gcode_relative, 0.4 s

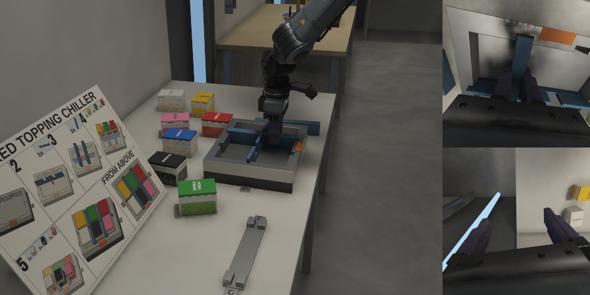R 255 -194 296, 0 0 -100, 0 100 0, 94. L 70 374 59, 0 0 -100, 17 99 0, 20. Base. Camera 58 1447 594, 13 -87 -47, -99 -14 -2

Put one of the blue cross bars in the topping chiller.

T2 G91 G1 X0.0 Y0.0 Z0.0 A0.0 B0.0 C0.0 S34.4
